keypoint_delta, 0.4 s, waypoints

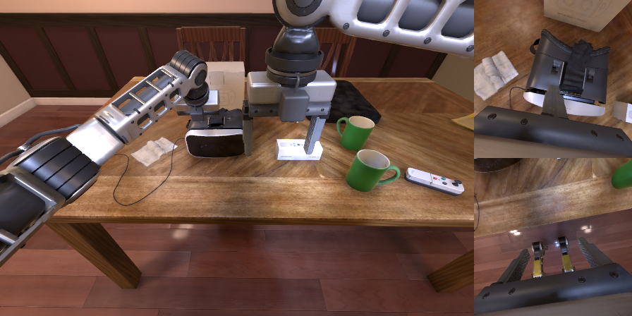R 72 217 275, 1 100 1, 100 -1 3, 95. L -104 325 533, -2 88 47, 100 0 4, 0. Head -1 42. Camera 448, 0 66 75, 100 0 0

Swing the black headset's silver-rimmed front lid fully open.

R488517498541508524506482553 L499510487 E501500
